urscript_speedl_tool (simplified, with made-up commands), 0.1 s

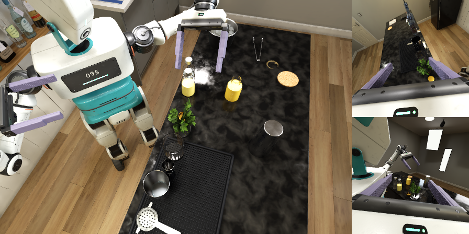R -368 461 351, 92 7 38, 38 4 -92, 128. L 44 497 478, -14 63 -76, -90 24 37, 128. Camera 834, -4 86 51, 100 5 0

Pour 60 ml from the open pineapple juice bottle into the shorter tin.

right: speedl(in_tool([0.000, 0.000, -0.001, 0.00, 0.00, 0.00]), a=5)
right: rq_move(0)
left: speedl(in_tool([-0.185, -0.118, -0.010, 0.32, -0.30, -0.31]), a=5)
left: rq_move(0)
